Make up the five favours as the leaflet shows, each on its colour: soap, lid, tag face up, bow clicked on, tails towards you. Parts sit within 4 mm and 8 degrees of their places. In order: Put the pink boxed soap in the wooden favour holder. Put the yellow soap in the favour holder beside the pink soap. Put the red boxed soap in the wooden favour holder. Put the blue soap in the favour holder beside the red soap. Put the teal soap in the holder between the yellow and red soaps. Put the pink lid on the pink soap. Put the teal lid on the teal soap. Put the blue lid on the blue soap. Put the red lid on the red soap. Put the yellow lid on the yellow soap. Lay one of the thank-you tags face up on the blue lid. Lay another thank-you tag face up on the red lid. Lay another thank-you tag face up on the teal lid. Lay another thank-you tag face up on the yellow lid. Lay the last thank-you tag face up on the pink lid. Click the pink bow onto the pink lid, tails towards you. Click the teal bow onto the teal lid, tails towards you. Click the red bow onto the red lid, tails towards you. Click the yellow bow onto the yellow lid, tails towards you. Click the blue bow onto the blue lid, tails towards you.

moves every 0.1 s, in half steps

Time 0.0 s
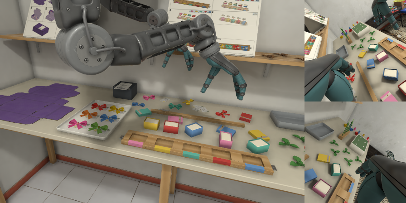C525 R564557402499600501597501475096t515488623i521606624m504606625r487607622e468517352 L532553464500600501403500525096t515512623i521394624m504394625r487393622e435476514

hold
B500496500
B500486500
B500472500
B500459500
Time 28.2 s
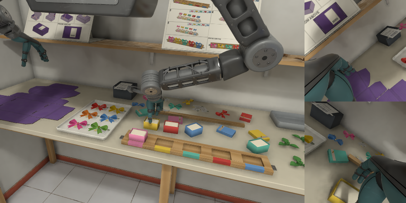C525 R507604437500600500528500596058t515510624i524583625m506584625r490540566e582520393 L364558474500600500464500407096t515512623i521394624m504394625r487393622e378506367

R494528502500498500500e489510512
R498526501t500505500i500495500m500495500
R501520502
R500514500t500505500i500495500m500495500
Rt500504500i500495500m500495500
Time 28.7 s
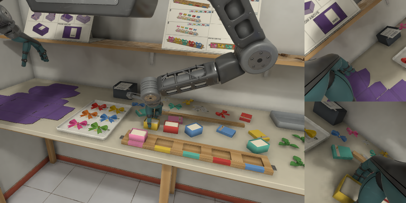C525 R506610437500600500527500596050t515514624i524579625m506579625r490540566e580522395 L364558474500600500464500407096t515512623i521394624m504394625r487393622e378506367

R500502500t500504500i500495500m500495500
Rt500504500i500495500m500495500
Rt500499500i500495500m500495500
Rt500505499i500498499m500498499
R500498500t501513498i499496499m500496499r500500497
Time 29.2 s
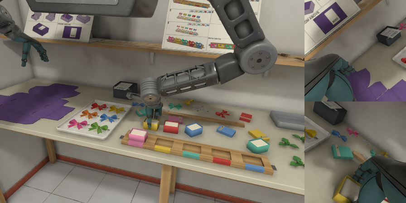C525 R506611437500600500527500596043t515515625i524574625m506574625r490540566e580522395 L364558474500600500463500407096t515512623i521394624m504394625r487393622e378506367

R502486499t501520496i499494499m500495498
R502470496t501518497m500493498r500500497
R504456488t501517497i499490499m500491498r500500497
R507448477
R516452454i499490498r500500497e529472475
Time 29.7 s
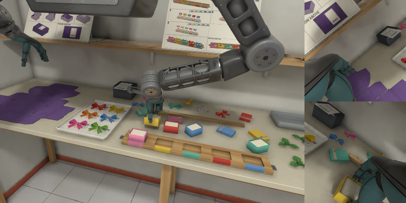C525 R506604436500600500527500596041t515519624i524574626m507575625r490540562e583519392 L364558474500600500463500407096t515512623i521394624m504394625r487393622e378506367

R525462432500498500500t501517497r500501497
R533476418
R533490413
R529510418500498500500r500501498
R524524430e511482469
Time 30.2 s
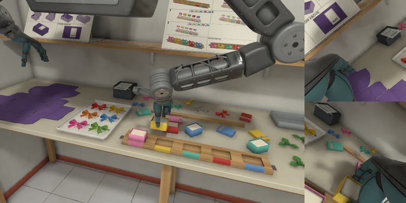C525 R514597415500600500526500597041t515518624i524574625m507574625r490541558e591511379 L364558474500600500463500407096t515512623i521394624m504394625r487393622e378506367

R521528444
R518526458r500501499
R513520468
R508512479
R504506491
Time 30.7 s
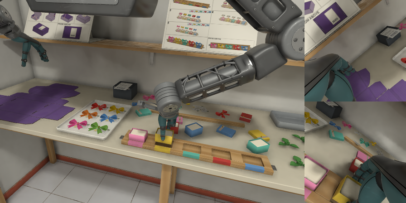C525 R518603404500600500526500597041t515518624i524574625m507574625r490543556e591509374 L364558474500600500463500407096t515512623i521394624m504394625r487393622e378506367

hold
hold
hold
R499504503499500498500
R499510503498500497500
R499512503
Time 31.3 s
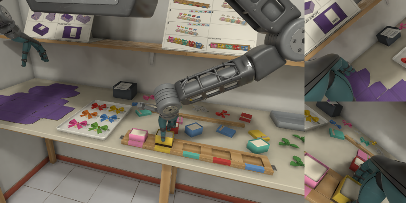C525 R519604404501600499525500597041t515518624i524574625m507574625r490543556e591510375 L364558474500600500464500407096t515512623i521394624m504394625r487393622e378506367

R499512503
R501514502
R500512500
hold
R500502500501500497500
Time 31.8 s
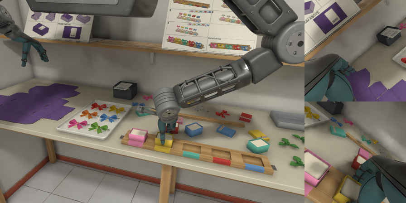C525 R518607404501600499526500597041t515518624i524574625m507574625r490543556e590511375 L364558474500600500464500407096t515512623i521394624m504394625r487393622e378506367

hold
R500500500500500500500
hold
hold
R500504500
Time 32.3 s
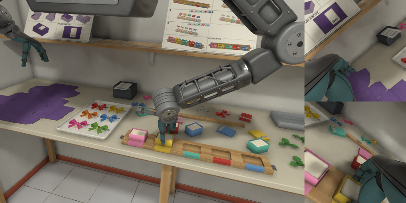C525 R519608404502600499526500597041t515518624i524574625m507574625r490543556e590512375 L364558474500600500464500407096t515512623i521394624m504394625r487393622e378506367

R500508500t502514498i500494499m499494498
R500506500t501505500i500498500m500498500
R498502501t500499500i500501500m500501500
Rt500497500i500503500m500503500
Rt500495500i500505500m500505500
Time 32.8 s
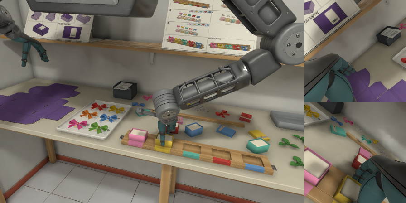C525 R518609404502600499526500597046t515515624i524576625m506576625r490543556e589512376 L364558474500600500463500407096t515512623i521394624m504394625r487393622e378506367

Rt500494500i500508500m500508500r500498504
Rt500496500i500506500m500506500r500499505
Ri500503500m500503500r500500506
Rr500499506
hold
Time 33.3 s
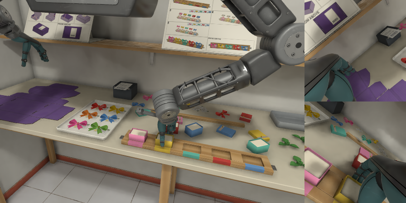C525 R518609404502600499526500597056t515511624i524582625m506582625r490541564e589512376 L364558474500600500463500407096t515512623i521394624m504394625r487393622e378506367

R500498500t500501500r500499503
R500486500
R502472503t500499500i500502500m500502500r500500501
R509464518e517478504
R517466534500498500500m500501500
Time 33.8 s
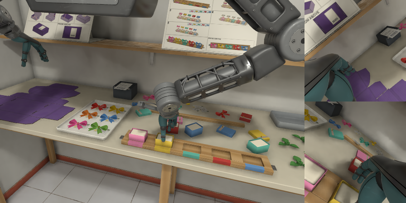C525 R520603406502600499525500597058t515510624i524584625m506584625r490540566e591510375 L364558474500600500464500407096t515512623i521394624m504394625r487393622e378506367

R526478559501496502500
R533492574499494503500
R536502579499494503500
R534504573500494500500e513480525
R527504561500494500500e509484525
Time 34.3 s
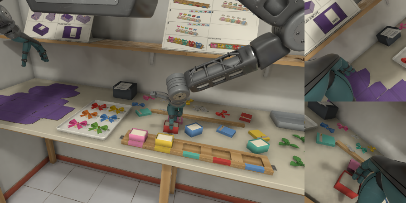C525 R528602425501600499520501598059t515510624i524584625m506584625r490540566e596503379 L364558474500600500464500407096t515512623i521394624m504394625r487393622e378506367

R520504551501496502500e506488517
R515504535501498502500
R509502522
R505502511
hold
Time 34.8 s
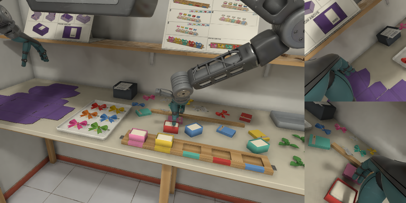C525 R531603432500600499519501598059t515510624i524584625m506584625r490540566e597501382 L364558474500600500464500407096t515512623i521394624m504394625r487393622e378506367

R500500500
hold
R500502500
R497510499
R494520499
R496528500
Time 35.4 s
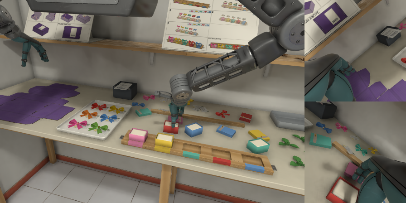C525 R530605432500600500519500598059t515510624i524584625m506584625r490540566e596502383 L364558474500600500464500407096t515512623i521394624m504394625r487393622e378506367

R500530500t500505500i500495500m500495500
R500526500
R500520500t500505500i500495500m500495500
R500510500t500504500i500495500m500495500
Rt500504500i500495500m500495500
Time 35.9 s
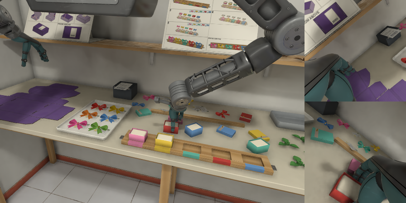C525 R530611432500600500519500598046t515516624i524577625m506577625r490540566e594506384 L364558474500600500463500407096t515512623i521394624m504394625r487393622e378506367

Rt500504500i500495500m500495500
Rt500504500i500495500m500495500
Ri500498499m500498499
R500498500t501511498i499496499m500496498r500500498
R500484500t501518497i499494499m500493498r500500497
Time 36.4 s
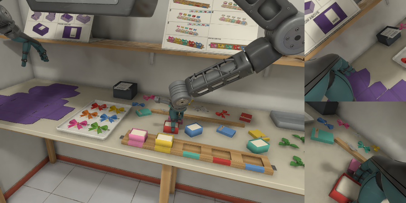C525 R530610432500600500519500598043t515517625i524575625m506574625r490540566e594506384 L364558474500600500463500407096t515512623i521394624m504394625r487393622e378506367

R502466499i499493499e511480495
R511450488500502500500t501518497i499490499m499491498r500500497e520466483
R524444475m499490497r500500497e524452463
R545456452500502500500e525440442
R564476433500502500500r500500497e521432428
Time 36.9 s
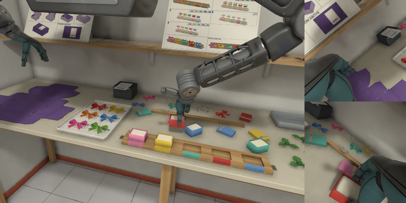C525 R537598425500600500520500598041t515518625i524574626m506574625r490540561e599495376 L364558474500600500463500407096t515512623i521394624m504394625r487393622e378506367

R576490421500504500500e514430425
R576496419e508430431
R576506421500502500500t501518496m500491498r500501498
R575514424500504500500
R572518423
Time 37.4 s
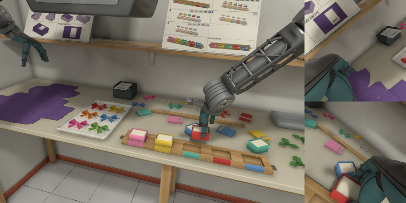C525 R557600404500600500523500597041t515518624i524574626m506574625r490541557e601479360 L364558474500600500463500407096t515512623i521394624m504394625r487393622e378506367

R568518428500502500500r500501498
R559516439500502500500
R547512454
R534508467500502500500
R521506477
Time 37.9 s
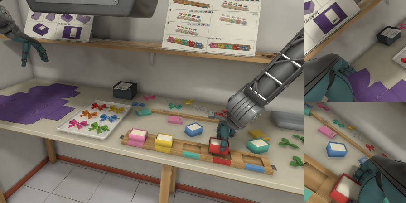C525 R570603391500600500525500597041t515518624i524574626m506574625r490542556e600473355 L364558474500600500463500407096t515512623i521394624m504394625r487393622e378506367

R510504489
hold
hold
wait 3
R501498502
hold
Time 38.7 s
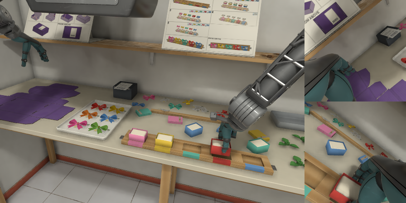C525 R571603390500600500525500597041t515518624i524574626m506574625r490542556e600473355 L364558474500600500464500407096t515512623i521394624m504394625r487393622e378506367

hold
hold
R504504500
R510506501498502501500
R510508501
R508508502
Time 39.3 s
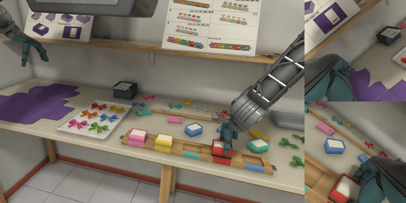C525 R572604390499600499525501597041t515518624i524574626m506574625r490542556e600473355 L364558474500600500464500407096t515512623i521394624m504394625r487393622e378506367

R506510501
R503512501
R500512500
R500510500
hold
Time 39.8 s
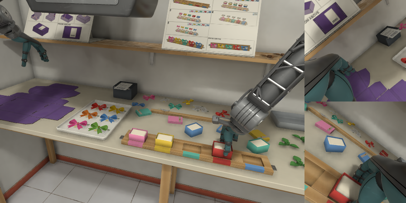C525 R573607390499600500526500597041t515518624i523573626m506573625r490542556e600475356 L364558474500600500463500407096t515512623i521394624m504394625r487393622e378506367

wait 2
R499500498
R499496498
R499496498
R499498498
R500502500
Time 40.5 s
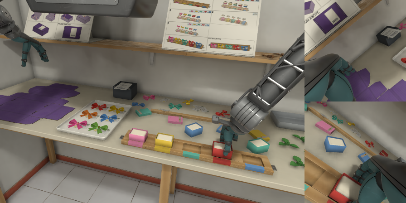C525 R573606390499600499526501597041t515518624i523574626m506574625r490542556e600475356 L364558474500600500464500407096t515512623i521394624m504394625r487393622e378506367

R500504500
R500506500
R500506500
hold
hold
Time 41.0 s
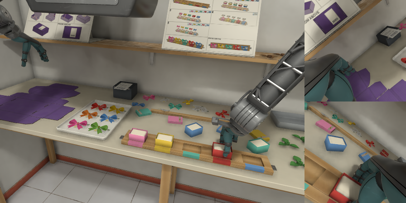C525 R573608390499600499526501597041t515518624i523574626m506574625r490542556e600476356 L364558474500600500463500407096t515512623i521394624m504394625r487393622e378506367

hold
R500504500
R500508500t501514498i500493499m500494499r500501500
R500508500t500505500i500498500m500498500
Rt500499500i500501500m500501500r500499500
Rt500497500i500503500m500503500r500499500
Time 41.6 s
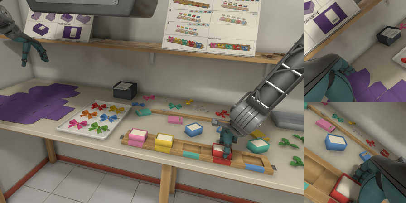C525 R573609390499600499526501597043t514517624i524574626m506574626r490543556e600477357 L364558474500600500463500407096t515512623i521394624m504394625r487393622e378506367

Rt500495500i500505500m500505500
Rt501493500i500509500m500508500r500499504
Rt501496500i500506500m500506500r500499506
Rr500499507
Rt500501500r500499506
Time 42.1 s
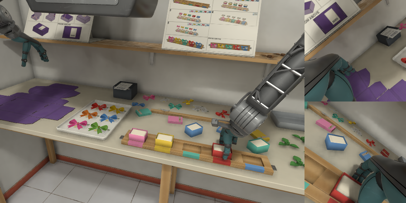C525 R573609390499600499526501597057t515511624i524583626m506583625r490541561e600477357 L364558474500600500464500407096t515512623i521394624m504394625r487393622e378506367

Rr500500504
R500496500r500500503
R500482500
R498468504500498500500t500499500i500501500m500501500
R491464520500488500500
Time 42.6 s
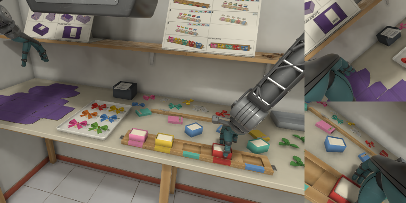C525 R573605390499600499525501597056t515511624i524583626m506583625r490540566e600474355 L364558474500600500463500407096t515512623i521394624m504394625r487393622e378506367

R482470540500478500500
R476482555500470500500t500499500
R473494562500466500500
R472500565500464500500
R472502565500462500500
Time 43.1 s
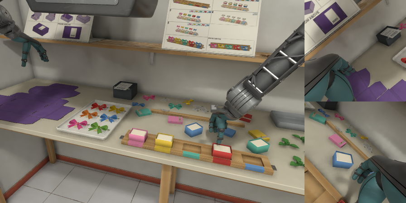C525 R567601404500600499498501600058t515510624i524583626m507583625r490540566e601472356 L364558474500600500464500407096t515512623i521394624m504394625r487393622e378506367

R472502565500462500500
R472504565500464500500
R472504565500464500500
R472506565500464500500e507524541
R474506559500466500500e507522545
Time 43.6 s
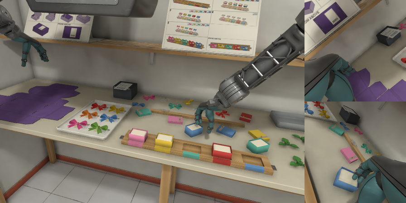C525 R559603421500600499464501593058t515510624i524583626m507583625r490540566e602478363 L364558474500600500463500407096t515512623i521394624m504394625r487393622e378506367

R478504554500470500500e506520546
R482504540500478500500e506510539
R488502526500484500500e503508531
R494502513e502502515
Re500502504
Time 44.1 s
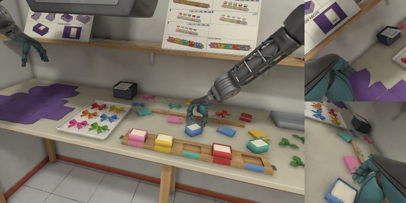C525 R555604431501600499447501585058t515510624i524583626m507583625r490540566e603481372 L364558474500600500464500407096t515512623i521394624m504394625r487393622e378506367

hold
hold
hold
R491504494501500502500
R485510488
R488522489
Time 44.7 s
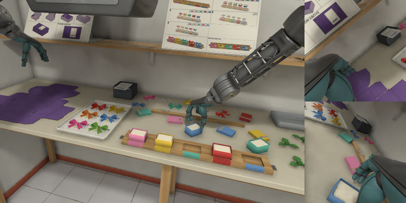C525 R554605429500600499448500585058t515510624i524583626m507583625r490540566e603483371 L364558474500600500463500407096t515512623i521394624m504394625r487393622e378506367

R495530496t500505500i500496500m500495500e495524510
R497530499
R500522500t500505500i500496500m500495500
Rt500504500i500495500m500495500
R500502500t500504500i500494500m500495500
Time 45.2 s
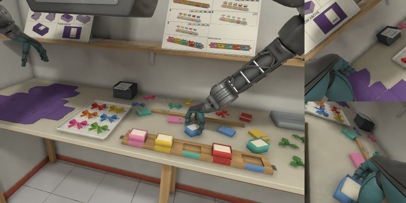C525 R553611429500600500448500585048t515515624i524579626m506578626r490540566e602488373 L364558474500600500463500407096t515512623i521394624m504394625r487393622e378506367

Rt500504500i500494500m500499500
Rt500504500i500494500m500501500
R500500500t500503499i500497499m500497499
R502498499502502499500t501510499i499495499m500494499r500500498
R505486497t501516497i499492498m500491498r500500497
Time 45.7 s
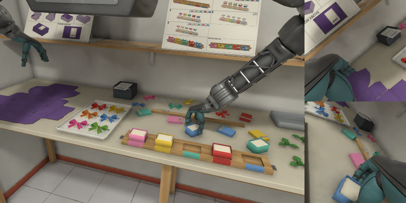C525 R553611429500600500448500586043t515517624i524574626m507575625r490540566e602488373 L364558474500600500464500407096t515512623i521394624m504394625r487393622e378506367

R510474489500506500500t501518497i499491498
R524468478500512500500t501519496i499490498m499491497r500500497
R536468460500520500500r500500497
R551466446500526500500m499491498
R560466438500530500500t502518497r500500497
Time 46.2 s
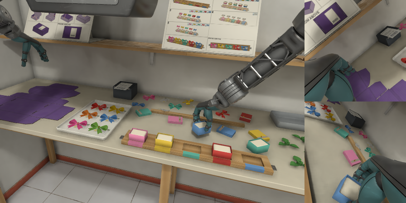C525 R561603421500600500461500592041t515518624i524574625m506574625r490540561e602478362 L364558474500600500463500407096t515512623i521394624m504394625r487393622e378506367

R564464433500532500500
R566466432500534500500
R566472432500536500500r500501498
R566482432501536502500
R567494429501536502500
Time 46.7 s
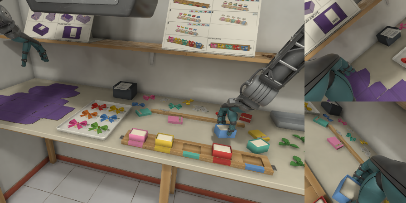C525 R578595403500600500491500600041t515518624i524574625m506574625r490541558e599463351 L364558474500600500463500407096t515512623i521394624m504394625r487393622e378506367

R568504431500534500500t501518496r500501498
R562516437498532501500
R556524443500530500500
R545530455500524500500
R534532464499518498500
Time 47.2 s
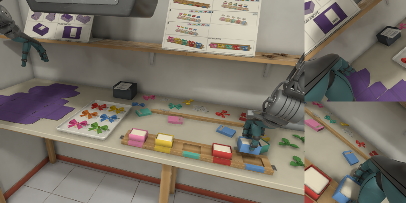C525 R593599388500600500517500598041t515518624i524574625m506574625r490542556e599463351 L364558474500600500463500407096t515512623i521394624m504394625r487393622e378506367

R524526478499512498500
R514516484500508500500
R507506493
R503502498
R501500502499500498500
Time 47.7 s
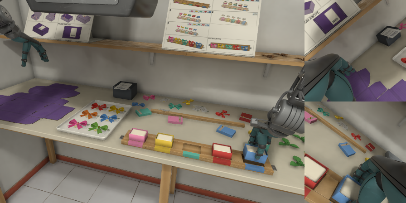C525 R597603383500600500526500597041t515518624i524574625m506574625r490542556e600467352 L364558474500600500463500407096t515512623i521394624m504394625r487393622e378506367

hold
hold
R498504501498500497500
R498510501497498495500
R497514502
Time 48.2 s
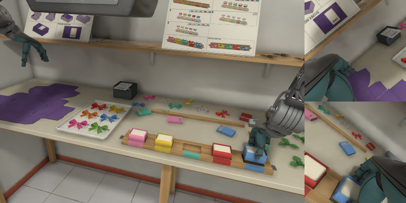C525 R597605384502600499525501597041t515518624i524574625m506574625r490542556e600468353 L364558474500600500464500407096t515512623i521394624m504394625r487393622e378506367

R500512500501500497500
R500512500
R500510500
R500506500t500518496r500501500
hold
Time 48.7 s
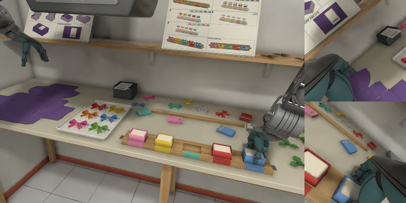C525 R597607384503600499525500597041t515518624i524574625m506574625r490542556e600471354 L364558474500600500464500407096t515512623i521394624m504394625r487393622e378506367

R500500500
hold
hold
R500504500
R500508500t501514498i499493499m500493498
R500508500t500505500i500498500m500498500
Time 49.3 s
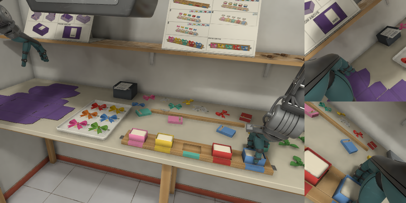C525 R597608384503600499525500597041t514518624i524574625m506574625r490543556e600472354 L364558474500600500463500407096t515512623i521394624m504394625r487393622e378506367

Rt500499500i500501500m500501500
Rt500497500i500503500m500503500
Rt500495500i500505500m500505500
Rt500493500i500508500m500508500r500498504
Rt500496500i500506500m500506500r500499505
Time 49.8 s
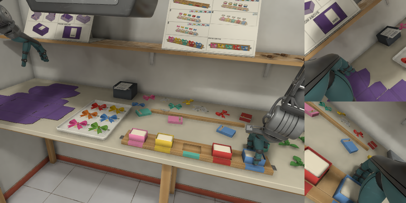C525 R597609384503600499525500597052t514513624i524579626m506579626r490543556e600472354 L364558474500600500463500407096t515512623i521394624m504394625r487393622e378506367

Ri500503500r500499505
Rt501501500r500499506
Rr500499505
R500496500r500499504
R501482502500502500500
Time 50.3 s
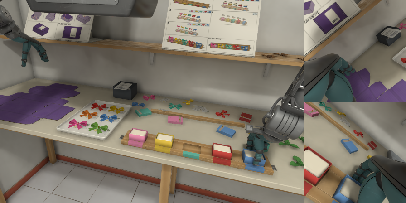C525 R597609384503600499525500597056t515511624i524582626m506583626r490541564e600472354 L364558474500600500464500407096t515512623i521394624m504394625r487393622e378506367

R505468504500508500500t500494500i500506500m500505500
R512466511500520500500t500488500i500512500m500511500r500500501
R515474516501532502500
R517484520501538502500
R520492520501538502500
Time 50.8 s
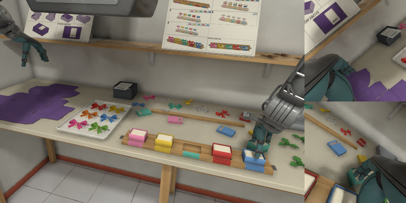C525 R600602387502600499545500589078t515500624i524594626m506593626r490541566e600466352 L364558474500600500463500407096t515512623i521394624m504394625r487393622e378506367

R520496520500538500500
R519500519500538500500
R519500519501536502500
R520500520501536502500
R520500520502538499500
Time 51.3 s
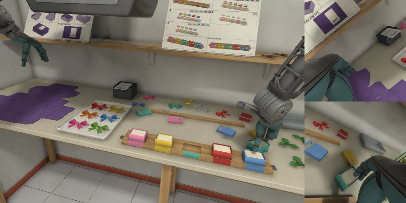C525 R605601391501600498570501571079t515499624i524594626m506594626r490541566e600467353 L364558474500600500463500407096t515512623i521394624m504394625r487393622e378506367

R518500522502538499500
R517500520500538500500
R519502519501538502500
R520504520503536501500
R519506519502536499500
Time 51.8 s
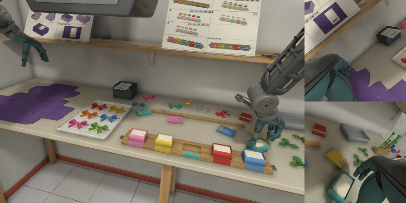C525 R610602397500600500592500539079t515499624i524594626m506594626r490541566e601470355 L364558474500600500464500407096t515512623i521394624m504394625r487393622e378506367

R518506517500534500500
R515506516500530500500
R510502508500518500500
R502500503
hold
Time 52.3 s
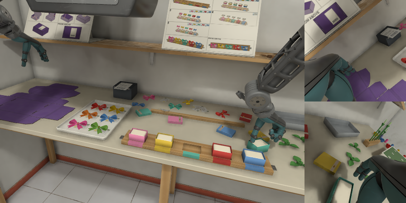C525 R613603400500600500598500519079t515499624i524594626m506594626r490541566e601473358 L364558474500600500464500407096t515512623i521394624m504394625r487393622e378506367

hold
R496504509500490500500
R496508517500480500500
R496516517500478500500
R498524511499484498500
